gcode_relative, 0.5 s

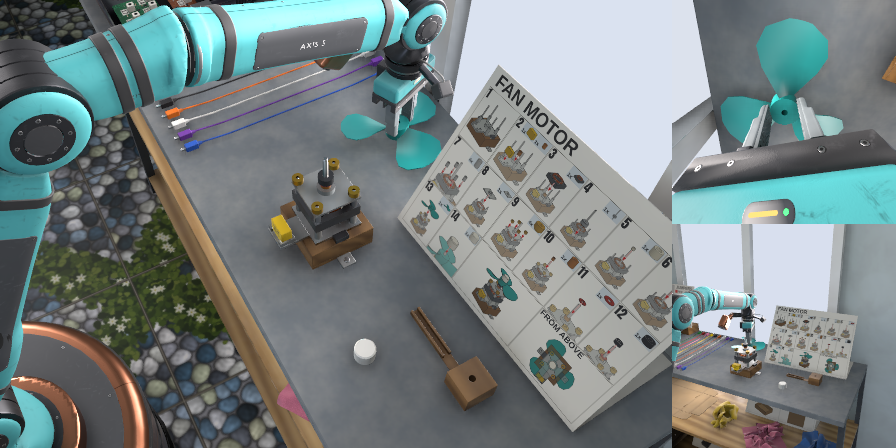R 842 279 59, 0 0 -100, -78 -62 0, 36. Camera 542 -517 926, 13 57 -81, 97 -23 0

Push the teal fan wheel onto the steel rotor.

G91 G1 X-58.8 Y-58.4 Z84.3 A0.0 B0.0 C0.0 S26.4
